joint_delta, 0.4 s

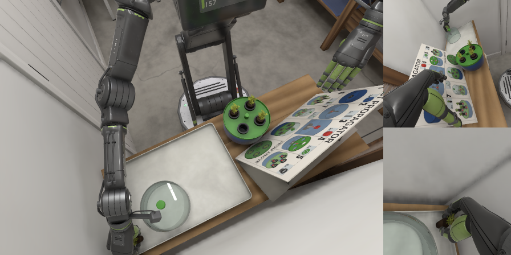R joints 54 34 -34 39 33 -52 22, 659 -471 50, 0 0 -100, 90 -43 0, 18, tips 15 28 125, 23 62 125, 7 62 125, -10 41 61, -21 40 56. L joints 27 79 -24 130 90 -63 -9, 363 248 218, 1 1 -100, -60 80 0, 96, tips 15 12 123, 21 -106 124, 4 -106 125, -13 -107 122, -28 -104 102. Torso joints 464. Base. Camera 654 -213 811, -38 2 -93, 27 96 -9

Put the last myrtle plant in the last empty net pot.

R525540485590519413521485t500506499i500498500m500498499r500500500l500500500 L498501500500499502500500 T501 B500500500
